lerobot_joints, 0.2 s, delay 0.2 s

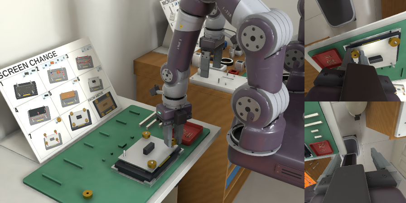R joints 0 -8 34 112 0 42 0, 345 -188 177, 0 0 -100, 0 -100 0, 94. L joints -10 5 37 122 0 15 161, 308 146 71, 0 0 -100, 48 88 0, 25. Torso joints 692. Base. Camera -127 947 682, 47 -75 -47, -84 -54 1
{"right_j1.pos": -0.3, "right_j2.pos": -8.2, "right_j3.pos": 34.4, "right_j4.pos": 112.0, "right_j5.pos": -0.1, "right_j6.pos": 41.8, "right_j7.pos": 0.4, "right_grip.pos": 100, "left_j1.pos": -9.7, "left_j2.pos": 5.2, "left_j3.pos": 37.2, "left_j4.pos": 122.4, "left_j5.pos": 0.1, "left_j6.pos": 15.4, "left_j7.pos": 160.9, "left_grip.pos": 27, "t1.pos": 691.9, "forward.pos": 0.0, "left.pos": 0.0, "turn_left.pos": 0.0}

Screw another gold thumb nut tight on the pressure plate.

{"right_j1.pos": -0.3, "right_j2.pos": -8.2, "right_j3.pos": 34.4, "right_j4.pos": 112.0, "right_j5.pos": -0.1, "right_j6.pos": 41.8, "right_j7.pos": 0.4, "right_grip.pos": 100, "left_j1.pos": -9.7, "left_j2.pos": 5.7, "left_j3.pos": 37.4, "left_j4.pos": 122.0, "left_j5.pos": 0.0, "left_j6.pos": 15.0, "left_j7.pos": 161.0, "left_grip.pos": 21, "t1.pos": 691.9, "forward.pos": 0.0, "left.pos": 0.0, "turn_left.pos": 0.0}
